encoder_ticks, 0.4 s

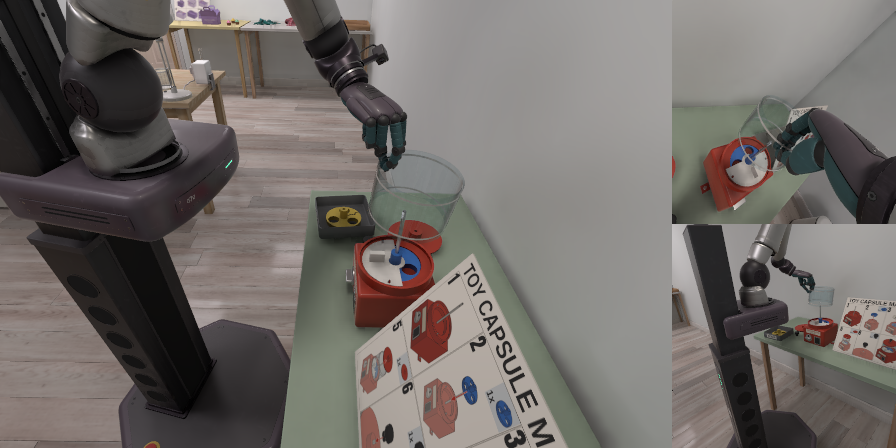R joints 4 32 55 123 95 -77 -40, 436 138 1031, 19 -15 -97, 75 -61 24, 0, tips 15 41 123, 24 52 125, 6 53 125, -10 43 56, -22 41 51. Torso joints 744. Base. Camera 454 -388 1293, -15 77 -61, 98 22 3
2090,2412,2674,3449,3134,1170,1595,0,15,41,123,24,52,125,6,53,125,-10,43,56,-22,41,51,744,0,0,2048

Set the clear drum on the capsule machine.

2026,2528,2593,3473,3031,1161,1721,0,21,77,102,18,32,115,5,34,113,-11,43,56,-21,41,51,744,0,0,2048
